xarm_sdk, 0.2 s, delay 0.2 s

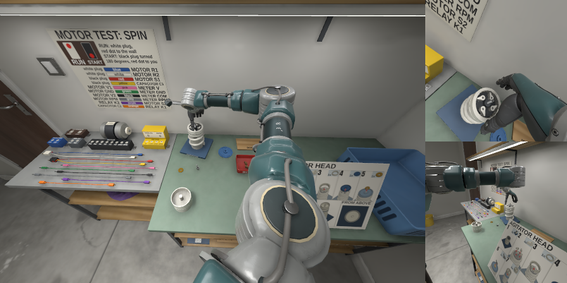R 545 -532 210, 0 -1 -100, 55 -83 1, 96, tips 15 -11 123, 21 105 125, 4 105 126, -13 106 122, -28 104 102. Base. Head -55 45. Camera 99 -73 693, 40 -58 -71, -82 -57 0
arm.set_servo_cartesian([545.3, -532.2, 210.1, 179.5, 0.1, 33.6])
arm.set_gripper_position(850)
arm.move_thumb(15.3, -11.1, 123.3)
arm.move_index(21.4, 104.8, 124.6)
arm.move_middle(3.9, 105.2, 125.7)
arm.move_ring(-12.7, 105.9, 121.7)
arm.move_little(-28.1, 104.1, 102.2)
base.move(0.0, 0.0, 0.0)
head.move(-55.0, 45.1)

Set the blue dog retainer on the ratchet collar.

arm.set_servo_cartesian([545.1, -531.6, 222.8, 179.5, 0.2, 33.6])
arm.set_gripper_position(846)
arm.move_thumb(14.9, -10.7, 123.3)
arm.move_index(21.3, 104.7, 124.3)
arm.move_middle(3.9, 101.8, 125.7)
arm.move_ring(-12.7, 104.9, 121.8)
arm.move_little(-27.9, 104.7, 102.3)
base.move(0.1, 0.0, 0.0)
